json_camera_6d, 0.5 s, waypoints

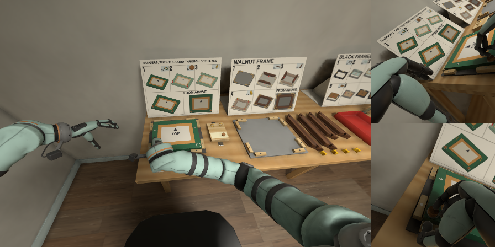R -147 121 540, -43 57 70, 8 -75 66, 15, tips 14 20 90, 14 59 92, 5 37 63. L -312 52 493, 31 51 80, -53 79 -30, 81, tips 13 10 103, 18 -89 104, 3 -90 105. Base. Head -5 42. Camera 518, 1 -66 -75
{"right": {"position": [-0.147, 0.121, 0.540], "rotation": [-0.901, -0.334, -0.277, 0.076, -0.750, 0.657], "gripper": 0.015, "thumb": [0.014, 0.020, 0.090], "index": [0.014, 0.059, 0.092], "middle": [0.005, 0.037, 0.063]}, "left": {"position": [-0.312, 0.052, 0.493], "rotation": [0.785, 0.332, -0.523, -0.534, 0.791, -0.300], "gripper": 0.081, "thumb": [0.013, 0.010, 0.103], "index": [0.018, -0.089, 0.104], "middle": [0.003, -0.090, 0.105]}, "base": [0.000, 0.000, 0.000], "head": [-0.087, 0.732]}

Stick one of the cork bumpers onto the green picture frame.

{"right": {"position": [-0.147, 0.127, 0.545], "rotation": [-0.901, -0.333, -0.277, 0.075, -0.750, 0.658], "gripper": 0.015, "thumb": [0.014, 0.019, 0.090], "index": [0.014, 0.060, 0.092], "middle": [0.005, 0.037, 0.062]}, "left": {"position": [-0.312, 0.052, 0.493], "rotation": [0.785, 0.332, -0.523, -0.534, 0.790, -0.300], "gripper": 0.081, "thumb": [0.013, 0.010, 0.103], "index": [0.018, -0.089, 0.104], "middle": [0.003, -0.089, 0.105]}, "base": [0.000, 0.000, 0.000], "head": [-0.087, 0.731]}
